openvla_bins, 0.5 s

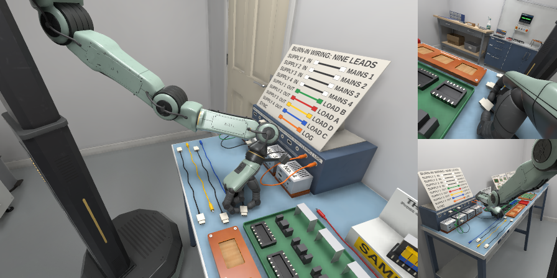R 113 234 654, 15 96 22, -94 20 -26, 14, tips 23 33 128, 23 79 130, 8 53 80, -13 50 71. Base. Camera 547, -4 -85 -53

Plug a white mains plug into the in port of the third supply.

128 128 128 128 128 128 0 129 140 124 130 117 124 128 128 128 128 128 129 128 128 128
